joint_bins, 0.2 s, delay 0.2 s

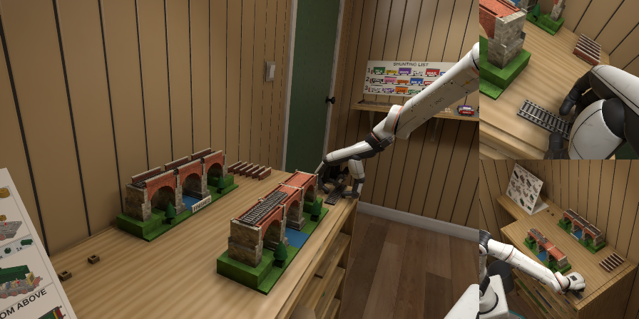R joints 29 11 116 38 51 -96, 570 -122 8, -2 14 -99, 94 34 3, 18, tips 24 39 155, 24 95 157, 9 61 105, -14 57 94, -30 55 84. Torso joints 423. Base. Camera 72 667 417, 74 -59 -32, -62 -79 2

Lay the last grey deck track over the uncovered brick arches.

128 128 128 128 128 128 22 128 130 128 128 126 128 128 128 128 128 128 128 128 128 128 128 128 128 128
